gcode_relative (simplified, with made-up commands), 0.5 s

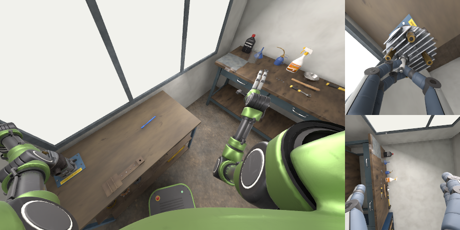R 548 -611 537, 77 -64 0, 0 0 100, 126, tips 0 -87 139, 12 86 140, -12 85 140. L 489 745 287, 11 10 -99, -96 28 -8, 0, tips 0 6 144, 12 -9 147, -12 2 142. Base. Camera 104 -11 1029, 56 -13 -82, -22 -98 0

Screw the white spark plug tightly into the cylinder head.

T1 G91 G1 X0.0 Y0.0 Z0.0 A0.0 B0.0 C0.0 S125.6
T2 G91 G1 X3.2 Y-4.4 Z-0.1 A-5.2 B4.4 C-58.5 S0.0
M100 (base) 0.2 0.1 0.0
